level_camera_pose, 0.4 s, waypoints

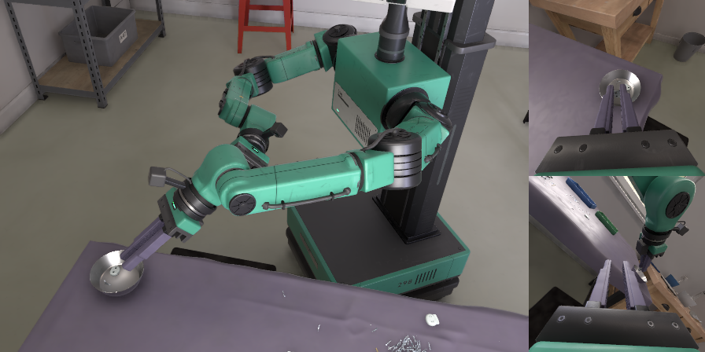R -60 672 696, -20 7 -98, -74 -66 10, 21. L -229 669 549, -74 61 -28, -36 0 93, 11. Camera 1402, 0 66 75, 100 0 0
R485668424480507402426434510021 L443667387426561472464500593011

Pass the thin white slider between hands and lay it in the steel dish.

L440671386431567473464500593008
